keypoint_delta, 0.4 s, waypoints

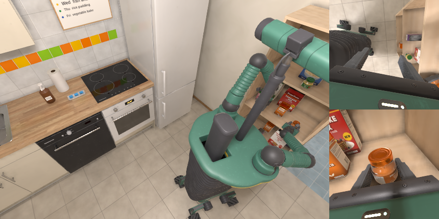R 1123 1210 865, 75 34 56, 60 0 -80, 59. L 754 1055 903, 0 100 0, 95 0 30, 80. Base. Camera 1226, 0 76 66, 100 0 0

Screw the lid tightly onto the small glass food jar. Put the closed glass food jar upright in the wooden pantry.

R500500500482500525518500477 L500500500500500500500500500 B500500500
